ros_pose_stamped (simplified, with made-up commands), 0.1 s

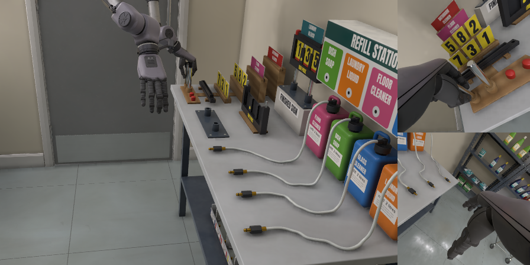R 616 91 984, 0 0 -100, 100 0 0, 96, tips 15 -12 123, 26 105 124, 5 106 125, -16 106 122, -40 102 103. L -28 405 830, -1 5 -100, -13 -99 -5, 10, tips 15 -32 125, 21 -57 126, 5 -57 126, -11 -40 66, -27 -38 59. Base. Camera 1719 -194 1453, -83 32 -45, 33 94 6
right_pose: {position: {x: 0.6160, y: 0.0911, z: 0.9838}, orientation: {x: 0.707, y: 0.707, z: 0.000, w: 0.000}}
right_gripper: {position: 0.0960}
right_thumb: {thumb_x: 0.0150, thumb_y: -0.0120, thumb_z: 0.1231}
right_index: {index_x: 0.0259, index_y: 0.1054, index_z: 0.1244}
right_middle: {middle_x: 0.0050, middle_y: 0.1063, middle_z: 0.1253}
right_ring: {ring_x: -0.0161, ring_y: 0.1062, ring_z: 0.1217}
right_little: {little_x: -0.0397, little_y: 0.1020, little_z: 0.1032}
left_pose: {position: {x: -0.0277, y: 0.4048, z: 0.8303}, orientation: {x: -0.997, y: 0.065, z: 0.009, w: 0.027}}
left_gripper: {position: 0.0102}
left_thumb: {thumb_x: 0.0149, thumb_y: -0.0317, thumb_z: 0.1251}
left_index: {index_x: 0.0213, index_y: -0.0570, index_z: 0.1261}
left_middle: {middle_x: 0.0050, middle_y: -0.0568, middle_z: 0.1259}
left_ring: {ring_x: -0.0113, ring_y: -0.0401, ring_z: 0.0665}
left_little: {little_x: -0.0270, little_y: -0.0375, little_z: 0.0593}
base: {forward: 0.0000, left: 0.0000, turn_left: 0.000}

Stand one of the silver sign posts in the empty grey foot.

right_pose: {position: {x: 0.6159, y: 0.0910, z: 0.9838}, orientation: {x: 0.707, y: 0.707, z: 0.000, w: 0.000}}
left_pose: {position: {x: -0.0277, y: 0.4046, z: 0.8301}, orientation: {x: -0.998, y: 0.065, z: 0.009, w: 0.026}}
left_gripper: {position: 0.0000}
left_thumb: {thumb_x: 0.0169, thumb_y: -0.0477, thumb_z: 0.1201}
left_index: {index_x: 0.0213, index_y: -0.0520, index_z: 0.1241}
left_middle: {middle_x: 0.0050, middle_y: -0.0528, middle_z: 0.1229}
left_ring: {ring_x: -0.0113, ring_y: -0.0401, ring_z: 0.0635}
left_little: {little_x: -0.0270, little_y: -0.0375, little_z: 0.0562}
base: {forward: 0.0001, left: -0.0002, turn_left: 0.000}
